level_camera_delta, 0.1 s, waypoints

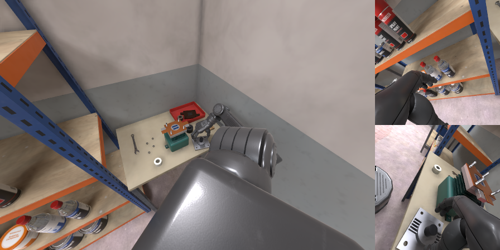R 87 647 483, 0 100 -1, -97 0 -24, 70, tips 15 4 125, 24 89 125, 6 89 125, -10 40 66, -21 39 60. L -395 574 -69, 0 100 0, 80 0 -60, 96, tips 15 12 123, 21 -106 124, 4 -106 125, -13 -107 122, -28 -104 102. Base. Head -58 47. Camera 716, 0 74 68, 100 0 0

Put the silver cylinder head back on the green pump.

R500522502500500500501t500500500i500500500m500501500r500500501l501500500 L500500500500500500500 B500500500 E505500
